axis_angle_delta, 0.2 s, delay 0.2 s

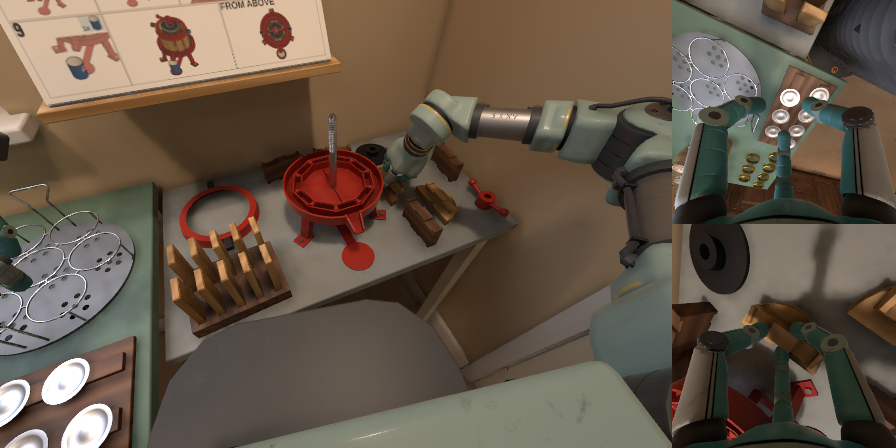R 602 -263 43, 38 8 -92, -90 -18 -39, 28, tips 0 -29 146, 18 7 150, -17 7 150. L 304 316 268, 0 0 -100, -43 -90 0, 48, tips 0 32 147, 27 -16 146, -27 -16 147. Base. Head -11 51. Camera 99 -14 522, 61 -12 -78, -19 -98 0

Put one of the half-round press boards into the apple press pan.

right position: 0.3 -0.9 2.5; gripper: 1.3; index: -1.6 -0.2 -0.5; middle: 1.4 -0.3 -0.4
left position: 0.0 0.0 0.0; gripper: 4.8; thumb: 0.0 0.0 0.0; index: 0.0 0.0 0.0; middle: 0.0 -0.1 0.0
